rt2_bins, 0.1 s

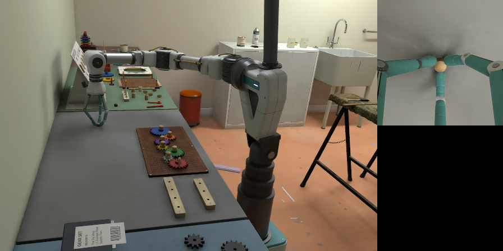R 627 -430 15, 0 0 -100, -99 -12 0, 14, tips 0 -12 199, 11 6 200, -13 8 199. Base. Camera 795 1099 625, -35 -86 -37, -93 35 6

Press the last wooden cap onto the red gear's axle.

0 128 128 130 128 128 128 254 128 128 128 128 128 128 128 128 128 128 128 128
